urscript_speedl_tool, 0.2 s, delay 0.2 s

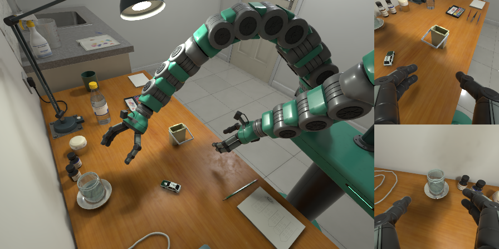R -217 525 434, -53 56 -64, -78 -1 63, 100, tips 0 -59 145, 12 58 147, -12 58 147. L 155 532 510, -62 71 34, 48 0 88, 75, tips 0 46 145, 12 -45 147, -12 -45 146. Camera 1415, 3 67 74, 100 -4 0

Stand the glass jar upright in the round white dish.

speedl(in_tool([-0.003, 0.003, -0.006, -0.01, 0.00, 0.00]), a=5) # right
rq_move(52) # right
set_thumb([0.000, 0.000, 0.000]) # right
set_index([0.000, 0.000, 0.000]) # right
set_middle([0.000, 0.000, 0.000]) # right
speedl(in_tool([0.002, 0.005, 0.002, -0.01, 0.00, 0.01]), a=5) # left
rq_move(104) # left
set_thumb([0.000, 0.000, 0.000]) # left
set_index([0.000, 0.000, 0.000]) # left
set_middle([0.000, 0.000, 0.000]) # left
